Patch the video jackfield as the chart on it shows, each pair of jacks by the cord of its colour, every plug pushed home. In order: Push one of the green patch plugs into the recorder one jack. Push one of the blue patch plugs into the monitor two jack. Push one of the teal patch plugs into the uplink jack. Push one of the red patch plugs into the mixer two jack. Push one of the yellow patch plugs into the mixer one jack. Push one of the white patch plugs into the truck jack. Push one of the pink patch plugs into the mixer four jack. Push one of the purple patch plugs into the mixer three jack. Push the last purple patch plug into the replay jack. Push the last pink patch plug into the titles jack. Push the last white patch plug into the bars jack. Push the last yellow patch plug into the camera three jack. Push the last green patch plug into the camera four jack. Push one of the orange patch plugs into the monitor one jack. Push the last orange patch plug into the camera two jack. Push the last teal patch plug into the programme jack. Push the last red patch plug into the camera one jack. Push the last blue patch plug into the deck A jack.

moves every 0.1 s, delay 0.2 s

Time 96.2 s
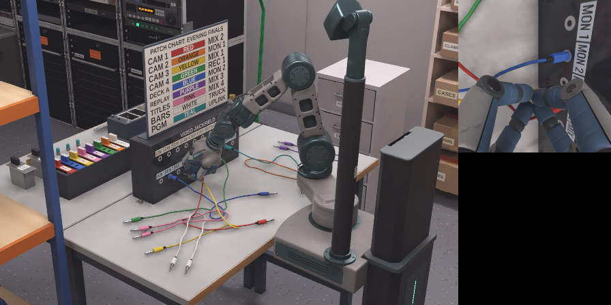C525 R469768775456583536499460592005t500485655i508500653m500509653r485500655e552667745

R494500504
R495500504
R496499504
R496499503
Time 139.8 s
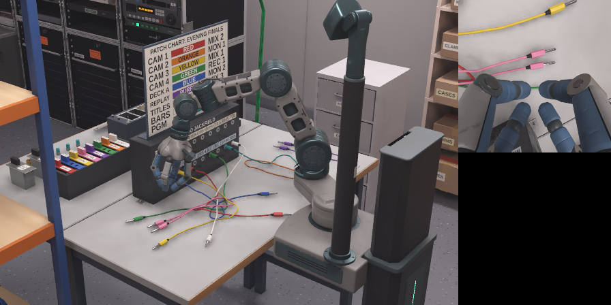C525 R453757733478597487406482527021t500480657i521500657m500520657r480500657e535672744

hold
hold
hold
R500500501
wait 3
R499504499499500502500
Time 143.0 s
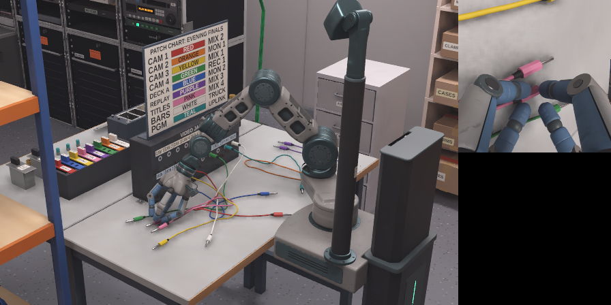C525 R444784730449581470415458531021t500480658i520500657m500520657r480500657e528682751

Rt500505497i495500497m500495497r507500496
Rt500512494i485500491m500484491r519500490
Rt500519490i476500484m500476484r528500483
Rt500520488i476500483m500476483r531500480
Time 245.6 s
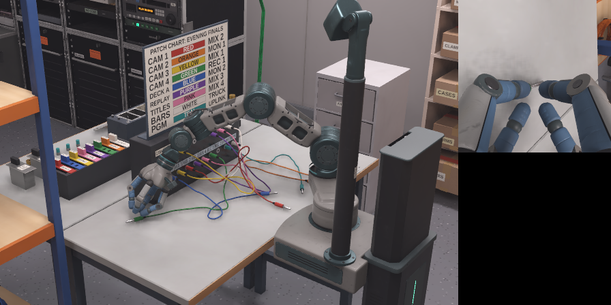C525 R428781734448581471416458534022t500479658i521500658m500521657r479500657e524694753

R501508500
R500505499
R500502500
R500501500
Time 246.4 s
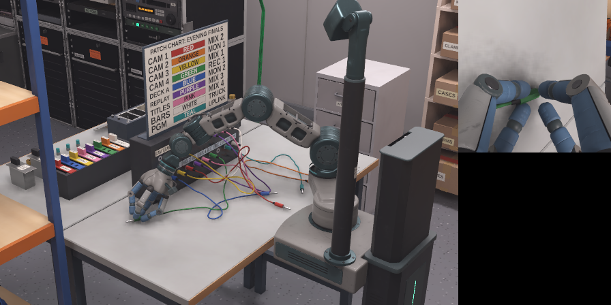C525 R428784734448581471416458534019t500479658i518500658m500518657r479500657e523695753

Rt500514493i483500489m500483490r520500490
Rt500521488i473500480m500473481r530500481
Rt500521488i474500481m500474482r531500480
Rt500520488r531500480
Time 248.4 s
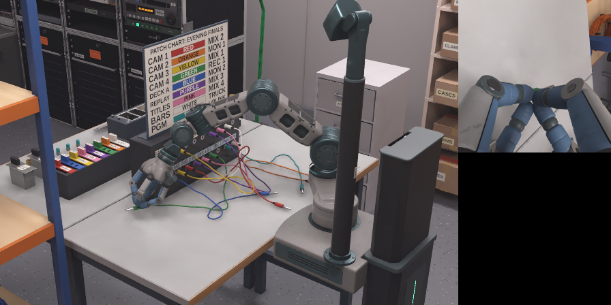C525 R430769735446581474418458539005t500486655i508500652m500509653r485500655e530687752

R522451515500513499500
R525453516500514499500
R529460518500516499500
R532467521500518499500
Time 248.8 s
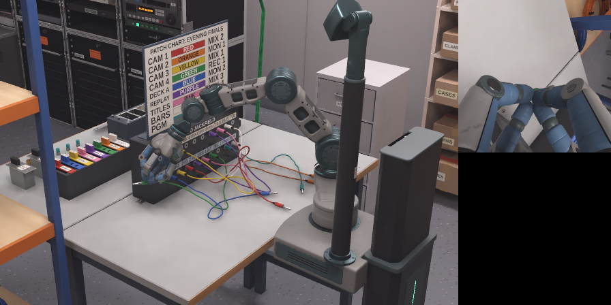C525 R440747742443581486428459556005t500485655i508500652m500509653r485500655e545677750

R536476524500519499500
R537485525500521498500
R538493526500522498500
R538498526500522498500
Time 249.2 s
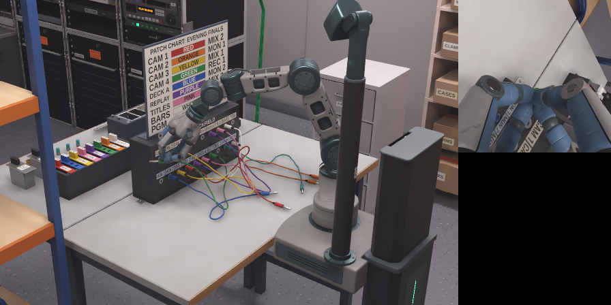C525 R453738752442581500443460572005t500485655i508500652m500509653r485500655e561670748

R539501526500522498500
R538502526500522498500
R538503526500523499500
R537504527500523499500
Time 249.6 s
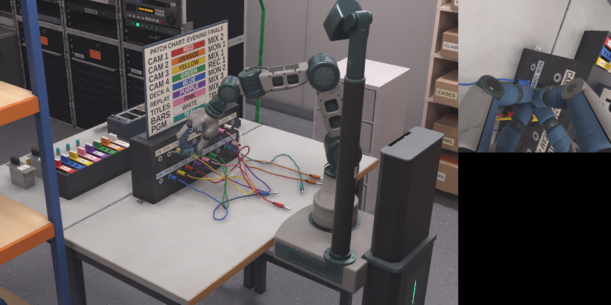C525 R471738764447583520472461588005t500485655i508500652m500509653r485500655e574667746

R532507528500521498500
R522511529500518498500
R505516526500512499500
R490517521
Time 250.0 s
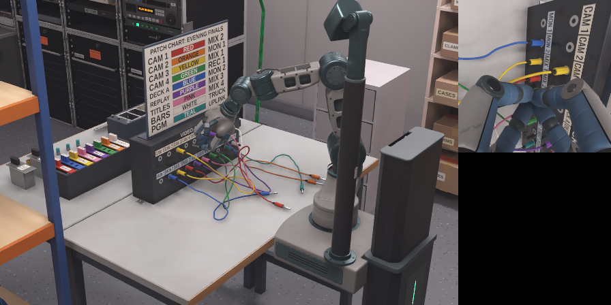C525 R483740775455583532495462592005t500485655i508500652m500509653r485500655e580666745

R485514514500501499500
R489509509
R495504505
hold
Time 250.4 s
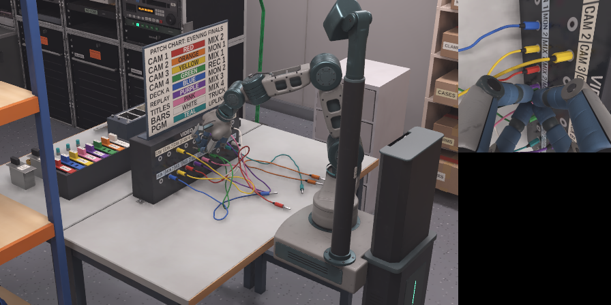C525 R478746782457584534499462592005t500485655i508500652m500509653r485500655e572668747

hold
hold
R497499501501501501500
R493498503502501502500
R492499504
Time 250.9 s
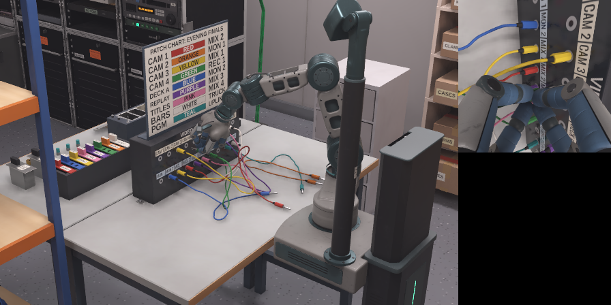C525 R478746783457583535499461592005t500485655i508500652m500509653r485500655e571668747

R493499506
R495499505t500514493i484500490m500483490r522500487
R495500504t500508496i492500495m500491495r513500492e496506500
R496500503t500506497i494500497m500494497r511500494e496505500
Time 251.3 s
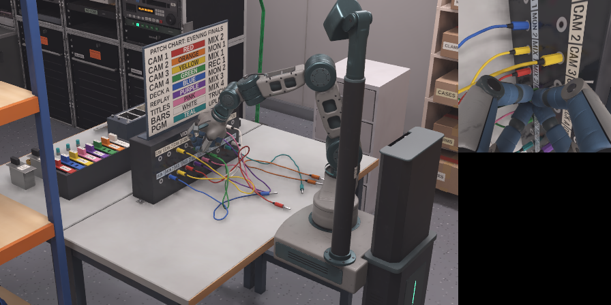C525 R475746785456582536500460592005t500485655i508500652m500509653r485500655e569669747

R497500503m500493496
R497500503t500507497i492500496
R497500502i491500495m500491495r512500493
Rt500508496r513500493
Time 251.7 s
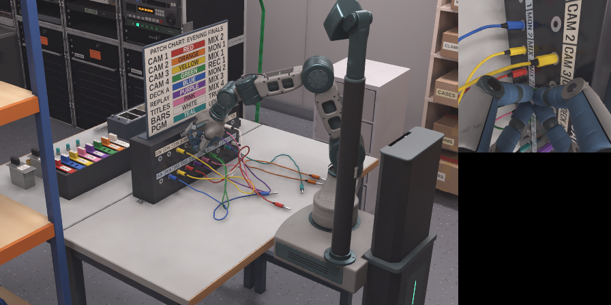C525 R473746786456582536500460592007t500485655i509500653m500510654r485500655e568670748

Rt500509496i490500494m500490494r514500492
Rm500489494
Rt500509495i489500493m500489493r515500491
Rt500510495i488500493m500488493r516500491
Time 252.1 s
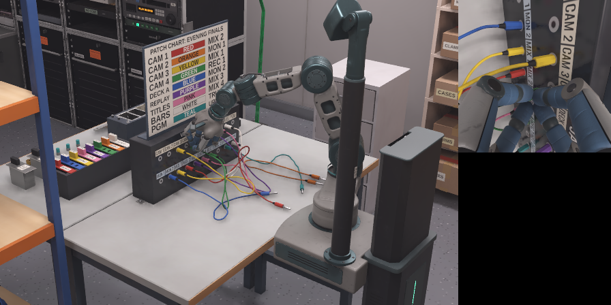C525 R473746786456582536500460592006t500485656i509500653m500510654r485500655e567670748

R499500501t500510494i487500492m500487492r517500490
R497500503t500511494
R496500503502500501500i486500491m500486491r518500489
R496500503503500503500t500512494m500485491r519500489
R496500503504501505500t500512493i485500490m500485490r519500488
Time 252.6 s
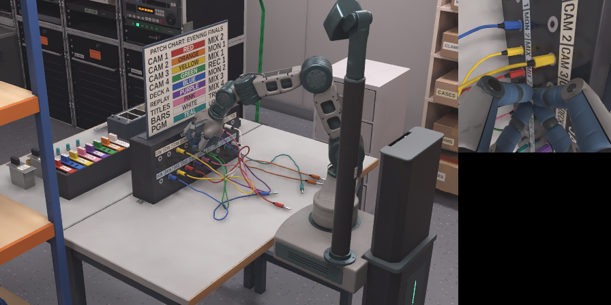C525 R472746787456582536500460592006t500485655i509500653m500510653r485500655e566670748

R496500504505501506500t500514492i482500488m500482488r522500486
R495500504505500507500t500516490i479500485m500479485r525500483
R496500503505500507500t500519489i477500483m500476483r528500480
R495499504506500507500
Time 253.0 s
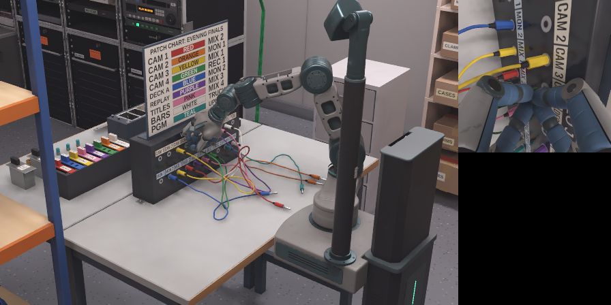C525 R470746788450576541504454589006t500485655i508500653m500510653r485500655e567670747

R494500505505500506500
R493499506503500505500
R491499508
R490500509
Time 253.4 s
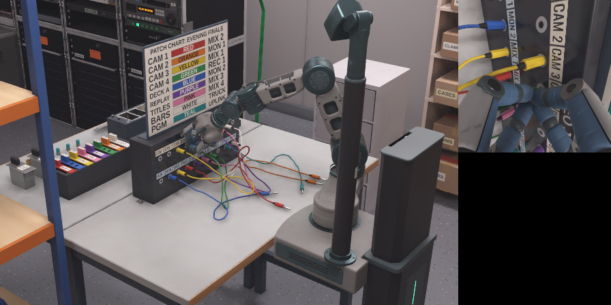C525 R470746788445571545507450586005t500485655i508500653m500509653r485500655e568670746

R492500507500500500500
R493500506501500501500
R493500506
R493500506502500503500
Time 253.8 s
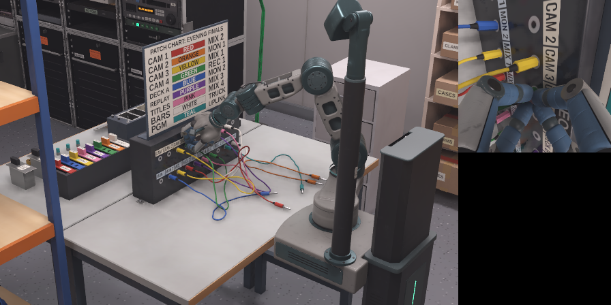C525 R468746790445570545507450586005t500485655i508500653m500509653r485500655e566671747

hold
hold
R496499502t500518489i478500484m500477484r528500481
R499498499t500513493i485500490m500485490r521500487
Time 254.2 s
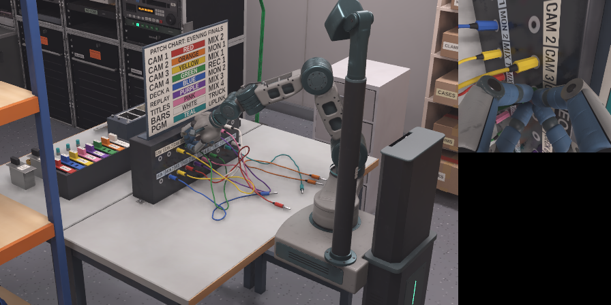C525 R468746790444569545507449586005t500485655i508500653m500509653r485500655e567671747

R500492498t500502499i501500500m500500499r505500497
R501486497t500494502i513500504m500512504r494500502
R507479492t500492502i514500504m500512504r492500502
R517479487500502500500t500494503i509500504m500508504r492500504
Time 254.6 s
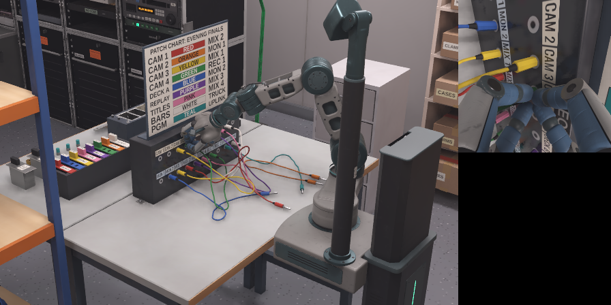C525 R468743789443568546508449585008t500485655i511500654m500513654r487500654e569670746

R528483486499507499500i504500502
R535490488498514498500t500501500
R536498494497521497500r501500500
R534503501496527496500
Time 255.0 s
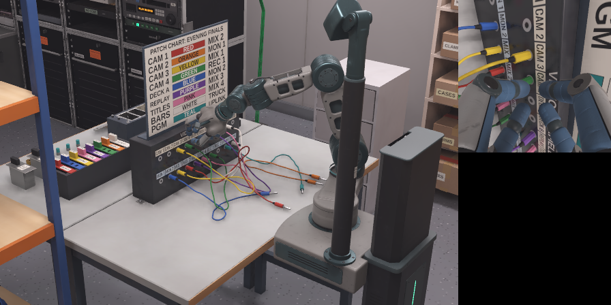C525 R477736785446569549513449585023t500479658i521500657m500521658r479500658e577667743

R531505506495530496500
R530506509495531497500
R530505510494531497500
R531505510494531498500
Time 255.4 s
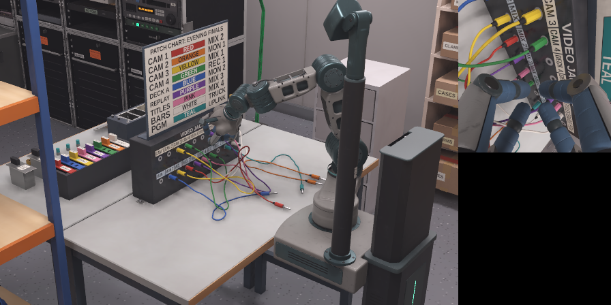C525 R491737786470574561542453578022t500480657i521500657m500521658r479500658e573668742

R530504510494531498500
R530503510495531499500
R530502510495532500500e480508504
R531502511494532500500
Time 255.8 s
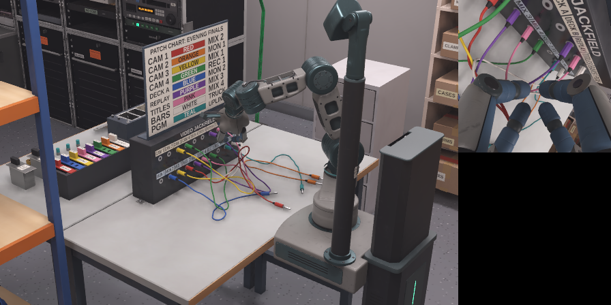C525 R505738790499580560571458556022t500479657i521500657m500521658r479500658e565669742

R531502511494531501500
R531502512495531501500e489496513
R532501512495531502500e492494515
R530501511495530502500e495494512
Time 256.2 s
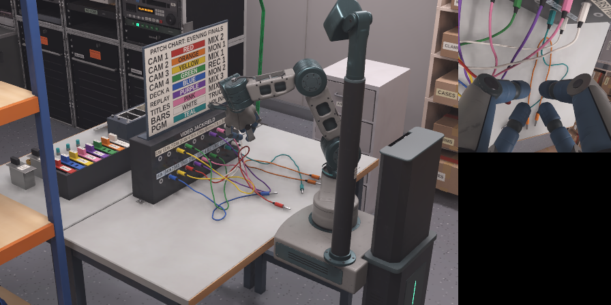C525 R518739794522584549590463523022t500479657i521500657m500521658r480500658e560670746

R531501511496530503500e498495511
R531502510497530504500e501497511
R532503511497531504500e504500513
R533504512497530504500
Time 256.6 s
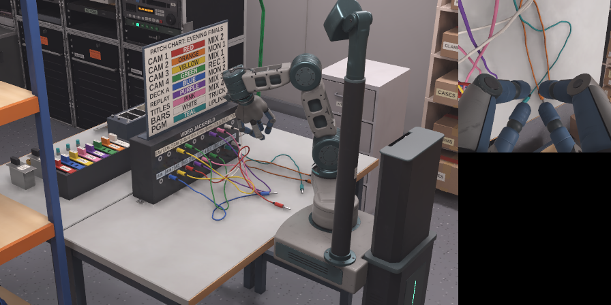C525 R533740799537589527592468478022t500479657i521500657m500521658r480500658e559668751

R532506512498530505500
R531508511499530505500
R532510511499529505500
R532512511500529505500
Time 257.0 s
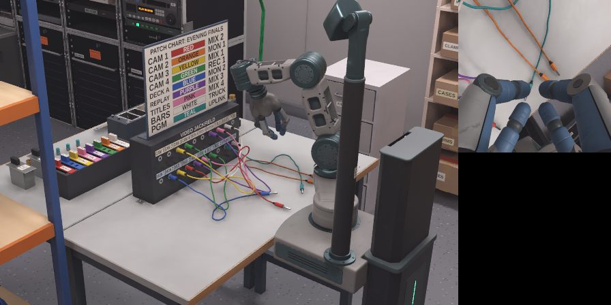C525 R545742803538592509579472445022t500479657i521500657m500521658r480500658e564669757

R532515510500529506500
R531517510501528506500
R528518509502525505500e533517503
R524517508502523505500
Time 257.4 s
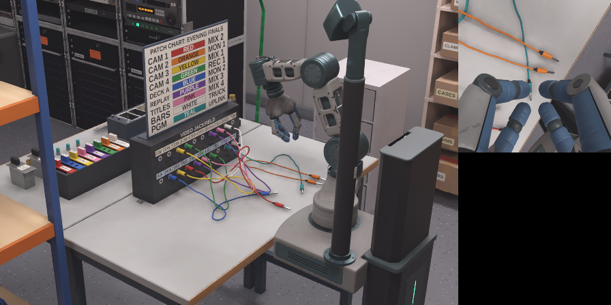C525 R558748807532594493550477417022t500479657i521500657m500521658r480500658e577672761

R520514506502519504500
R517511505501515504500e513524500
R511509504501510503500
R507506503501507502500
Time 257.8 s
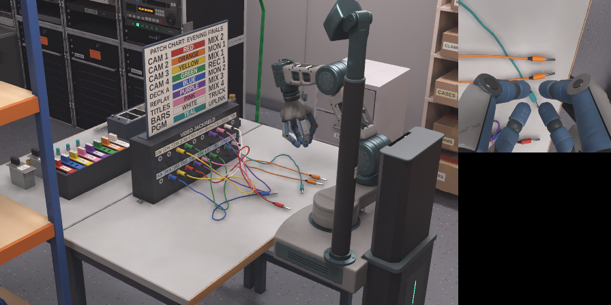C525 R568755810524596486523481405022t500479657i521500657m500521658r480500658e585681762

R504502502
hold
R500500500500500500500
hold
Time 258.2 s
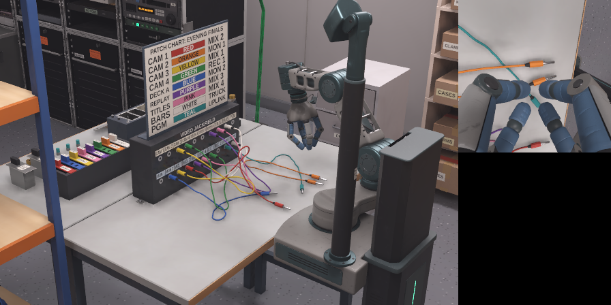C525 R571757811521597485514482403022t500479657i521500657m500521658r480500658e587684762

R500501500
R501504499499500498500
R502507499498500496500
R504511499496499494500
R506515499494499493500
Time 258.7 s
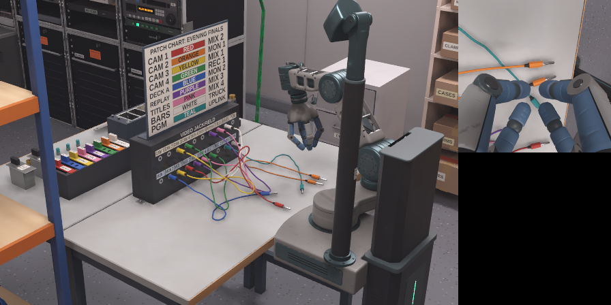C525 R571758810522596484514481403022t500479657i521500657m500521658r480500658e585684763

R508520498493499490500
R509524497492499488500
R509527497492499488500
R509528497492499488500
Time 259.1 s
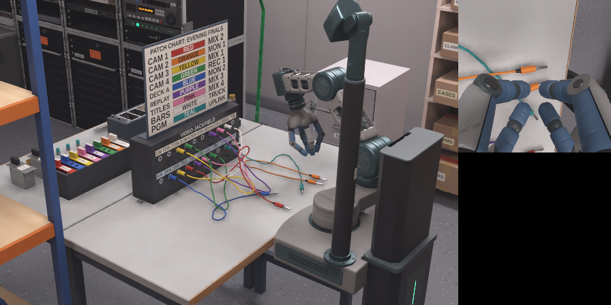C525 R575766809536590475512469406022t500479657i521500657m500521658r480500658e578686771

R507527497494499491500
R504524498496499494500
R503519498498500497500
R501516500
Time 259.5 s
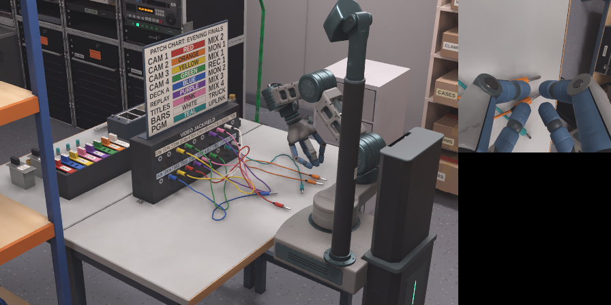C525 R579777808548582467508459409022t500479657i521500657m500521658r480500658e571692778

R500513500
R500510500
R499507500
R500505500
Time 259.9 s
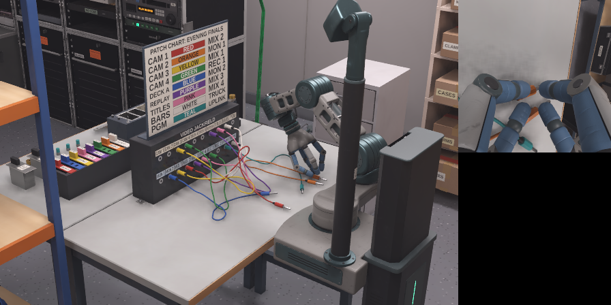C525 R579783808549581467507458409022t500479657i521500657m500521658r480500658e570697779

R500502500
hold
Ri495500500m500494499
hold
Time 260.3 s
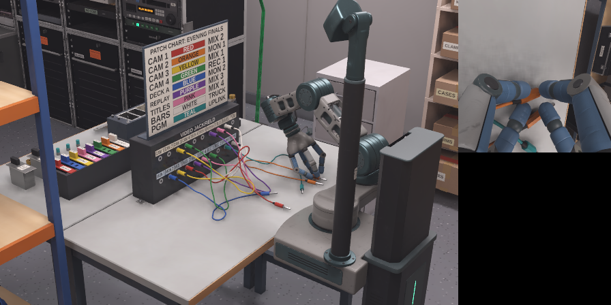C525 R579784808548581467507458409021t500480657i520500657m500520658r480500657e571698779

Rt500499500i495500500
Rt500504498i494500497m500494497r507500497
Rt500513494i483500489m500483489r520500489
Rt500520489i473500481m500473481r531500481
hold
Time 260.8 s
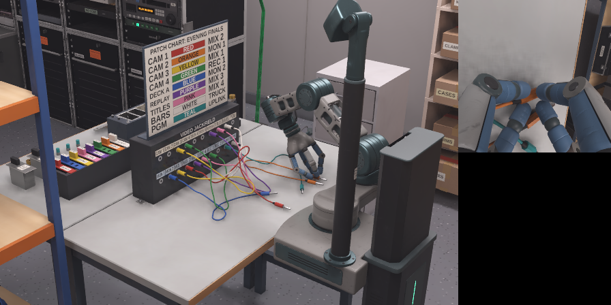C525 R579784808548581467507458409011t500481656i512500655m500511655r482500656e571698779

Rt500512494i487500492m500487492r520500489
Rt500507497i494500497m500494497r513500494
Rt500507497i492500495m500492496r512500493
Rr513500493
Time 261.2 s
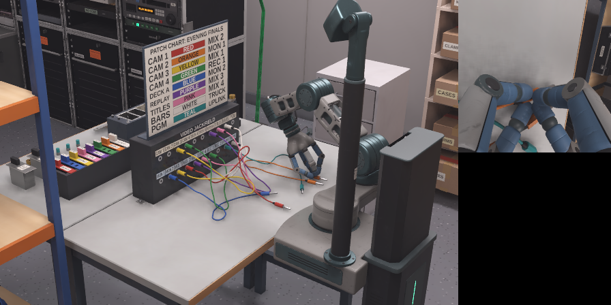C525 R579784808548581467507458409006t500484655i510500653m500509653r486500655e571698779

Rt500509496i488500493m500488493r516500491
Rt500512494i485500490m500485490r519500488
Rt500514493i482500488m500482488r523500486
Rt500517490i477500484m500478484r527500482
R500498500t500518489i476500483m500477483r528500480
R500493500
R500485500500499500500t500516491i480500486m500480486r525500483
R499477499500496500500t500510494i487500492m500488492r518500489
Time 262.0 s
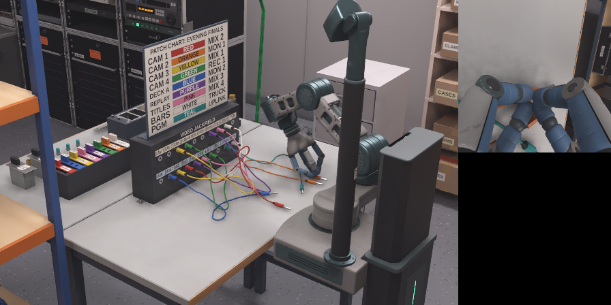C525 R579784808548581467507458409004t500485655i509500653m500508653r486500655e571697779

R496470497500492500500t500506497i494500496m500494496r511500494
R491466494500487499500t500508496i490500494m500491494r514500492
R483465490500483499500t500510495i487500492m500487492r518500490
R476465485500480499500t500513493i483500489m500483489r521500487
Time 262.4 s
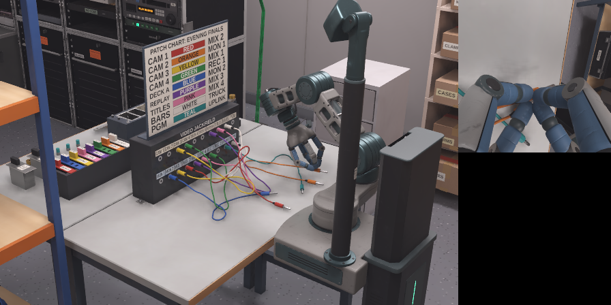C525 R577771807551581473518459411006t500484655i510500653m500509653r486500655e569687775

R473465483500478499500t500515492i480500487m500481487r524500484e484471473
R472466482500478499500t500517490i478500484m500478484r527500481e486471472
R471469482499478500500t500518489i476500483m500477483r528500480e487475473
R470472481499477500500e487480474
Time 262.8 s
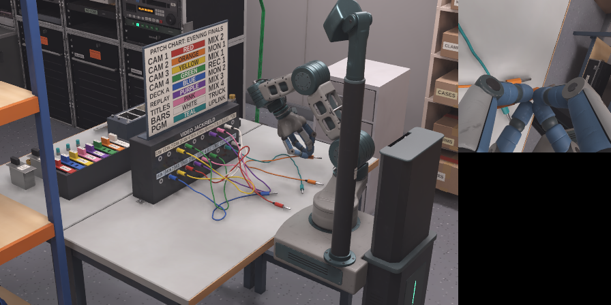C525 R568758802556582488541460418005t500484655i510500653m500508653r486500655e563675764

R469476480499476499500e488485474
R469480480500475499500e490488475
R469484480500475499500e492491476
R468486480499475500500e494493477
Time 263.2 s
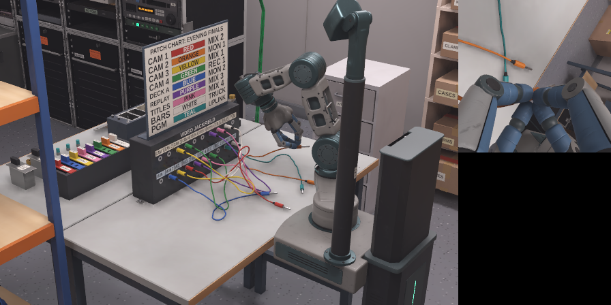C525 R554746794556582510569460440004t500484655i509500653m500508652r486500655e560667753

R468489480499475500500t500513493i483500489m500484489r522500486e496495480
R468491479500475500500t500507496i491500495m500492495r514500492
R468493479500475500500t500506498i494500497m500494497r511500494
R468495480499474500500
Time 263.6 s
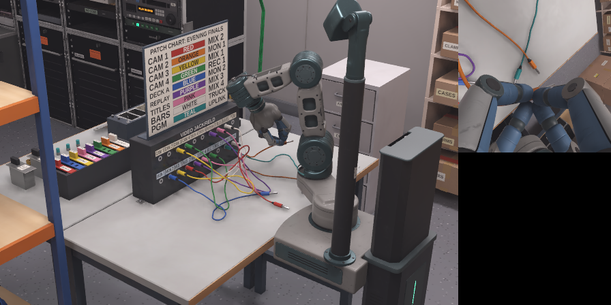C525 R542741786550582528585460466005t500484655i510500653m500508653r486500655e559665744

R468498480499474500500t500507497i491500495m500491496r513500493
R468499480500474500500t500510495i488500493m500488493r516500491
R468499479500474500500t500512493i484500490m500485490r520500488
R468500479499474500500t500510494i486500491m500487491r518500489
